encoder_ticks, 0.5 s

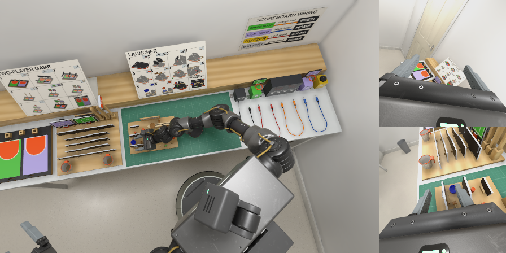R joints 46 11 -81 72 -14 -19 -127, 584 97 86, 45 68 -58, 83 -55 0, 58. L joints 71 117 -49 143 -29 -31 -38, 421 527 634, 98 16 -7, 18 -92 35, 110. Torso joints 903. Base. Camera 177 57 1385, 21 -19 -96, -67 -74 0
2571,2167,1132,2866,1888,1837,603,58,2858,3374,1489,3675,1715,1691,1614,110,903,0,0,2048

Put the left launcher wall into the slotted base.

2565,2134,1123,2792,1905,1876,587,18,2859,3374,1487,3674,1717,1691,1613,110,903,0,0,2048
